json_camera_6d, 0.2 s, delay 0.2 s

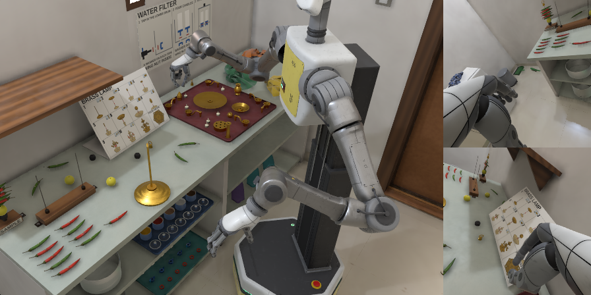R -197 -300 1962, 0 83 55, -98 11 -18, 1, tips 17 37 132, 17 62 133, 7 47 79, -11 44 70. L 29 284 1235, -3 80 60, 95 -17 27, 104, tips 9 10 133, 25 -112 135, 7 -113 135, -11 -113 131. Base. Camera 1189, 2 -80 -60
{"right": {"position": [-0.197, -0.300, 1.962], "rotation": [0.209, 0.543, -0.813, -0.978, 0.112, -0.177], "gripper": 0.001, "thumb": [0.017, 0.037, 0.132], "index": [0.017, 0.062, 0.133], "middle": [0.007, 0.047, 0.079], "ring": [-0.011, 0.044, 0.070]}, "left": {"position": [0.029, 0.284, 1.235], "rotation": [-0.321, -0.573, 0.754, 0.947, -0.173, 0.272], "gripper": 0.104, "thumb": [0.009, 0.010, 0.133], "index": [0.025, -0.112, 0.135], "middle": [0.007, -0.113, 0.135], "ring": [-0.011, -0.113, 0.131]}, "base": [0.000, 0.000, 0.000]}

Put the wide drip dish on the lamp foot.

{"right": {"position": [-0.151, -0.332, 2.052], "rotation": [0.305, 0.420, -0.855, -0.951, 0.181, -0.250], "gripper": 0.011, "thumb": [0.016, 0.031, 0.134], "index": [0.017, 0.070, 0.135], "middle": [0.007, 0.048, 0.080], "ring": [-0.011, 0.044, 0.071]}, "left": {"position": [0.028, 0.284, 1.235], "rotation": [-0.322, -0.573, 0.754, 0.947, -0.174, 0.272], "gripper": 0.104, "thumb": [0.009, 0.010, 0.133], "index": [0.025, -0.112, 0.135], "middle": [0.007, -0.113, 0.135], "ring": [-0.011, -0.113, 0.131]}, "base": [0.000, 0.000, 0.000]}
